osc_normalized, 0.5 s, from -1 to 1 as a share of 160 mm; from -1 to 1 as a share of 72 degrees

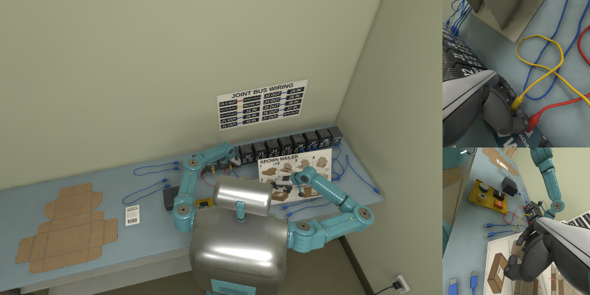R 386 -167 182, 2 0 -100, 24 97 0, 14, tips 17 27 107, 17 68 108, 6 43 74. L 595 147 31, 4 43 -90, -29 87 40, 15, tips 18 -25 107, 17 -68 108, 7 -43 72. Base. Camera -403 -62 1492, 61 16 -78, 19 -98 -5

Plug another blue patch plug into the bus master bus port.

[0.000, 0.000, 0.000, 0.000, 0.000, 0.000, 0.71, 0.000, 0.000, 0.000, 0.000, 0.000, 0.000, 0.000, 0.000, 0.000, -0.113, -0.030, 0.185, -0.005, 0.004, 0.053, 0.69, 0.000, 0.000, 0.000, 0.000, 0.000, 0.000, 0.000, -0.003, 0.006, 0.000, 0.000, 0.000]
